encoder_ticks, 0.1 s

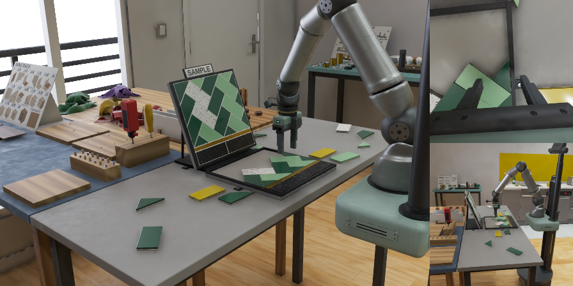R joints -10 27 -25 120 18 37 -26, 462 -84 48, 0 0 -100, -2 -100 0, 65. Torso joints 523. Base. Camera -406 1235 581, 64 -70 -31, -74 -67 -3
1936,2350,1764,3417,2256,2467,1749,65,523,0,0,2048

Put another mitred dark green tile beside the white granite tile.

1952,2341,1747,3412,2255,2482,1763,65,523,0,0,2048
